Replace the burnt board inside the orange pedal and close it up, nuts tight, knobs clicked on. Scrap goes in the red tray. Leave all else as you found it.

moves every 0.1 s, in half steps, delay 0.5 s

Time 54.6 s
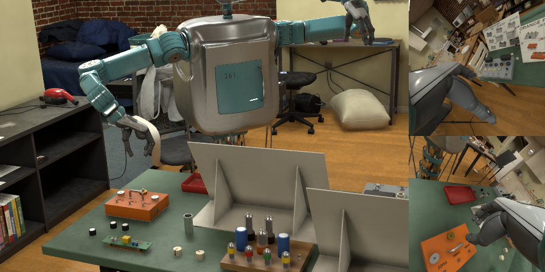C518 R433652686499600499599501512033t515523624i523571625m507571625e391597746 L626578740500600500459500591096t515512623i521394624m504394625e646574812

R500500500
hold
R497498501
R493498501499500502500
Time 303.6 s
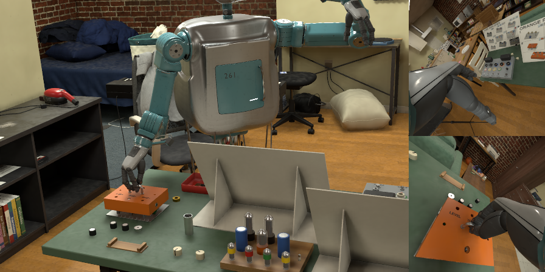C518 R429680676499600501433500426000t515541624i524549625m506550625e442652765 L626578740500600500459500591096t515512623i521394624m504394625e645582803

hold
hold
R500500500500498500500t503507498i499496499m500499500
Rt500499500i500501500m500499500
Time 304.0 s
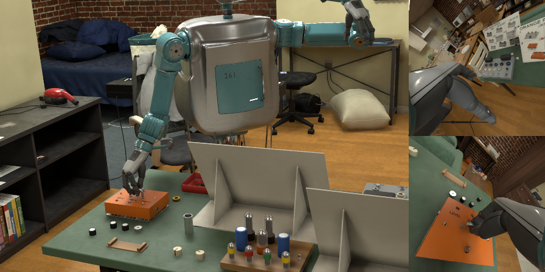C518 R429683676499600500433500426000t515541624i524549625m506551625e442653766 L626578740500600500459500591096t515512623i521394624m504394625e645582803

Rm500501500
Rt500499500i500502500m500502500
Rt501499500i500503501m500503500
Rt501498500i501506502m500504500
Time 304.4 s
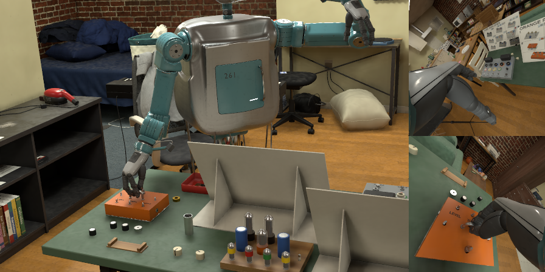C518 R429684676499600500433500426000t515541624i524549625m506551625e442653766 L626578740500600500459500591096t515512623i521394624m504394625e645582803

R502498501t501491499i501514500m500509500
R500496500500502500500t500486500i500517499m500514500
R500490500t500486500i500516499m500515500
R500482500t500492500i499510499
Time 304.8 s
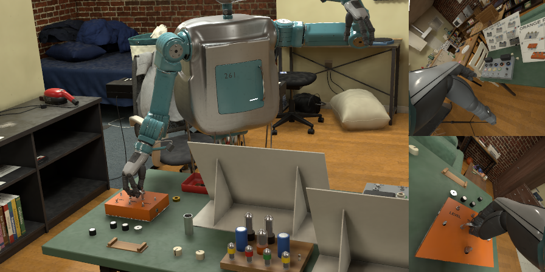C518 R429684676499600500433500426000t515538625i524550626m506552625e442653766 L626578740500600500459500591096t515512623i521394624m504394625e645582803

R500466500t500497500
R504458502500494500500
R519466511500464500500
R538480518500432500500
